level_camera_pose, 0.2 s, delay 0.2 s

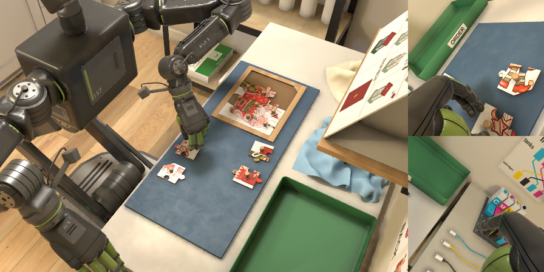R -206 784 343, 0 100 0, 86 0 -50, 96, tips 15 -12 123, 21 106 124, 4 106 125, -13 107 122, -28 104 102. L -38 958 770, -1 100 0, -53 0 85, 26, tips 15 -26 125, 23 -67 125, 6 -67 125, -10 -40 66, -22 -39 59. Base. Camera 1010, 0 77 64, 100 0 0
R449696336500600500586500450096t500500500i500500500m500500500r500500500l500500500 L490740442499600500447500585026t500500500i500500500m500500500r500500500l500500500 B500500500

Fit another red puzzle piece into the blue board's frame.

L490740442499600500446499584027l500500499
